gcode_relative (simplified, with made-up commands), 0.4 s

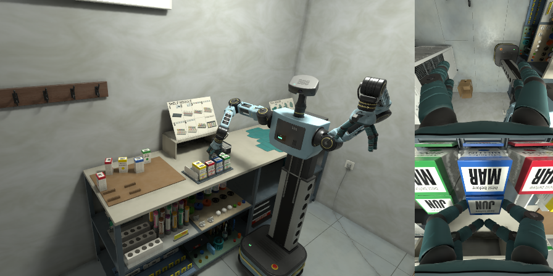R 334 -434 118, 3 -31 -95, 100 5 2, 49, tips 18 -31 131, 19 34 131, -19 8 125, -19 -7 126. L 343 438 580, 0 0 -100, 0 -100 0, 112, tips 19 66 131, 19 -66 131, -19 -66 131, -19 66 131. Base. Camera 1406 787 969, -58 -70 -40, -79 62 6

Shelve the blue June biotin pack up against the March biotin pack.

T1 G91 G1 X-0.2 Y-0.2 Z-1.1 A0.0 B0.0 C0.0 S26.7
T1 M100 (thumb) 0.0 -14.0 3.7
T1 M100 (index) 0.0 20.8 6.2
